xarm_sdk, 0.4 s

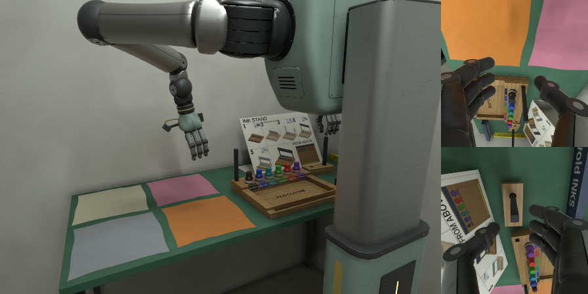R 474 -439 206, -4 0 -100, -100 9 4, 40, tips 0 -30 145, 23 28 146, 0 28 147, -23 28 147. L 445 224 214, 0 -17 -98, 100 -2 0, 54, tips 0 37 145, 23 -35 147, 0 -35 146, -23 -35 146. Base. Camera -478 554 490, 88 -41 -26, -43 -90 -3
right.set_servo_cartesian([474.1, -439.4, 206.5, 177.8, -0.2, -95.1])
right.set_gripper_position(271)
right.move_thumb(0.0, -29.8, 145.1)
right.move_index(23.0, 28.0, 146.4)
right.move_middle(0.0, 28.2, 146.6)
right.move_ring(-23.0, 28.0, 146.8)
left.set_servo_cartesian([444.9, 224.4, 213.7, 179.9, 9.9, 89.0])
left.set_gripper_position(366)
left.move_thumb(0.0, 37.1, 144.9)
left.move_index(23.0, -35.3, 146.6)
left.move_middle(0.0, -35.0, 146.4)
left.move_ring(-23.0, -34.8, 146.3)
base.move(0.0, 0.0, 0.0)

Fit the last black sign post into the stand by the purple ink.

right.set_servo_cartesian([475.5, -438.8, 180.9, 177.3, 0.1, -97.3])
right.set_gripper_position(272)
right.move_thumb(0.0, -30.2, 145.1)
right.move_index(23.0, 28.1, 146.3)
right.move_middle(0.0, 28.7, 146.2)
right.move_ring(-23.0, 28.1, 146.7)
left.set_servo_cartesian([444.8, 224.4, 213.7, 180.0, 9.9, 89.0])
left.set_gripper_position(361)
left.move_thumb(0.0, 36.7, 144.9)
left.move_index(23.0, -35.2, 146.3)
left.move_middle(0.0, -34.6, 146.4)
left.move_ring(-23.0, -34.7, 146.4)
base.move(-0.1, 0.1, 0.0)
